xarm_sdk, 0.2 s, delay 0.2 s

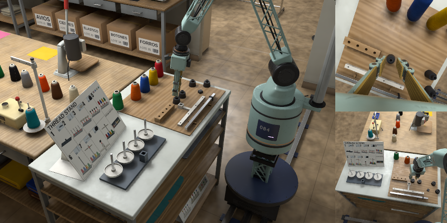R 278 -522 96, 2 -9 -100, -97 -26 0, 42. Camera 1784 256 1155, -71 -40 -58, -48 88 0
arm.set_servo_cartesian([277.9, -522.0, 95.5, 180.0, -5.1, -75.1])
arm.set_gripper_position(204)

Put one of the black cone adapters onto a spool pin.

arm.set_servo_cartesian([278.0, -522.2, 68.3, 180.0, -5.1, -75.1])
